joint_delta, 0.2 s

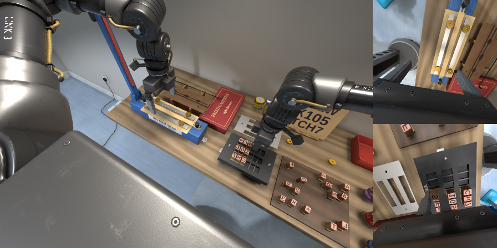R joints 96 4 -110 90 -71 7 87, 511 -46 92, 0 0 -100, -100 2 0, 19. L joints 123 48 -122 126 -72 14 73, 431 331 209, 0 0 -100, 100 -2 0, 110. Torso joints 761. Base. Camera 114 38 620, 52 31 -80, 51 -86 0

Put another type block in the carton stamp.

R496497483500517495502481 L499500500501501498500500 T501 B500500500
